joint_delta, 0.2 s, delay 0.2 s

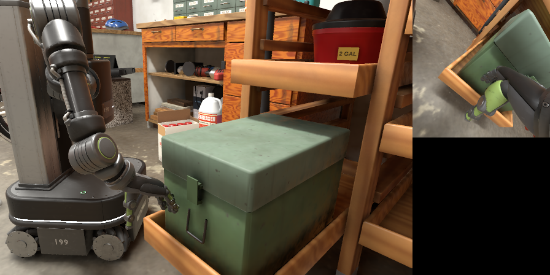R joints 158 39 -49 105 47 -48 -140, 350 -390 145, 7 -1 -100, 73 68 4, 83, tips 16 -2 113, 24 94 112, 7 103 114, -11 102 110, -29 96 92. Torso joints 228. Camera 494 -952 511, -3 95 -30, 100 3 2

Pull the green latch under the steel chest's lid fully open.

R482349443457584402544500t500500500i501507498m500499500r500499501l499503498
